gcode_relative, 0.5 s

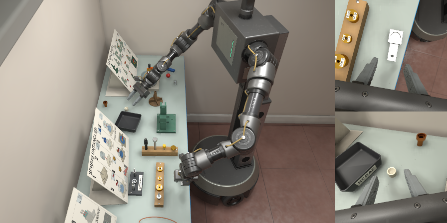R 621 -205 56, 77 29 -58, 35 -94 0, 55. L 477 445 70, -3 -35 -94, -97 22 -5, 56. Base. Camera 787 1246 1404, -19 -68 -71, -96 26 1

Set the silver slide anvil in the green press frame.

T1 G91 G1 X0.3 Y0.4 Z-0.5
T2 G91 G1 X-0.5 Y-1.3 Z-8.3 A0.3 B1.6 C1.6 S54.0
